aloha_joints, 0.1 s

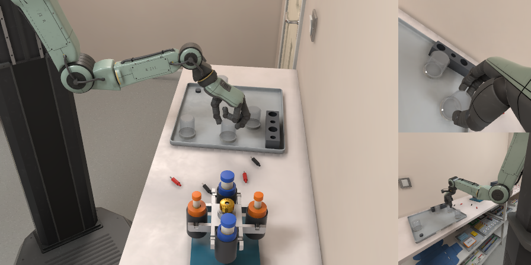R joints -61 11 93 -11 -69 18, 376 495 76, 0 0 -100, 73 69 0, 43, tips 20 24 148, 31 86 150, 8 87 150, -13 48 76. Torso joints 816. Base. Camera 1317 -233 883, -68 44 -58, 54 84 0
[-1.064, 0.190, 1.630, -0.197, -1.205, 0.318, 0.37, 0.020, 0.024, 0.148, 0.031, 0.086, 0.150, 0.008, 0.087, 0.150, -0.013, 0.048, 0.076, 0.816, 0.000, 0.000, 0.000]

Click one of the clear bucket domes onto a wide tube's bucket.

[-1.052, 0.198, 1.688, -0.186, -1.269, 0.293, 0.24, 0.024, 0.068, 0.133, 0.029, 0.063, 0.144, 0.007, 0.064, 0.142, -0.013, 0.048, 0.074, 0.817, 0.000, 0.000, 0.000]
